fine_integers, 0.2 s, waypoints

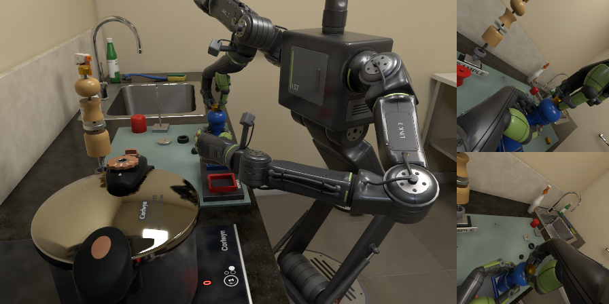R 391 2 199, 2 -4 -100, 32 -95 4, 15, tips 13 31 124, 24 60 125, 6 61 125, -10 43 56, -22 42 51. L 397 15 130, -51 -86 -8, -86 51 0, 25, tips 15 -26 124, 21 -67 125, 4 -66 125, -13 -70 122, -28 -83 110. Base. Camera 747 791 487, -40 -80 -44, -89 45 0
39087,178,19854,30628,5035,163,1462,1328,3101,12384,2410,6010,12478,551,6114,12508,-1048,4342,5556,-2214,4195,5078,39708,1470,12967,8398,-14885,7830,2510,1530,-2639,12417,2092,-6659,12523,403,-6640,12534,-1263,-7011,12184,-2772,-8329,10953,0,0,0

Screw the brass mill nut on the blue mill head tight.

39109,276,20071,29952,8552,63,738,1429,3348,12302,2355,5934,12438,550,6010,12458,-1071,4316,5542,-2145,4108,5137,39532,1541,12865,8443,-14913,7758,1090,1691,-5429,11365,2041,-4888,11913,379,-5229,11862,-1225,-6483,12077,-2758,-8429,10950,15,21,5
